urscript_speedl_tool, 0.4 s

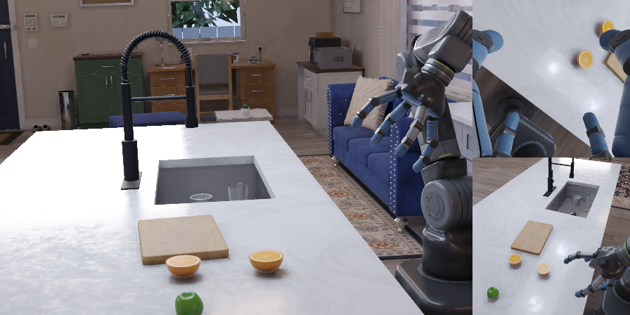R 284 276 1389, -59 80 -12, -12 6 99, 132, tips 0 -74 147, 74 0 147, 0 74 147, -74 0 147. Camera 576, -1 21 98, 100 4 0

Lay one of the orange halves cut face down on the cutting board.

speedl(in_tool([0.086, 0.059, 0.135, -0.19, 0.48, 0.41]), a=5)
rq_move(38)
set_thumb([0.000, 0.000, 0.000])
set_index([-0.006, 0.000, -0.001])
set_middle([0.000, -0.006, -0.001])
set_ring([0.006, 0.000, -0.001])
